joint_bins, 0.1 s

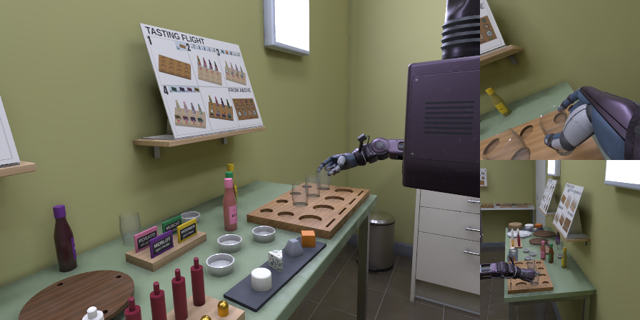R joints -5 64 -3 106 94 -28 37, 487 -272 934, 27 83 -50, 95 -31 0, 28, tips 12 11 104, 13 66 105, 5 38 52, -8 36 47, -18 35 43. Torso joints 655. Base. Camera -90 658 1178, 73 -67 -18, -68 -73 -4

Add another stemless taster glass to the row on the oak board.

129 127 127 127 129 128 126 40 128 128 128 128 128 128 128 128 128 128 128 128 128 128 128 128 128 128 128
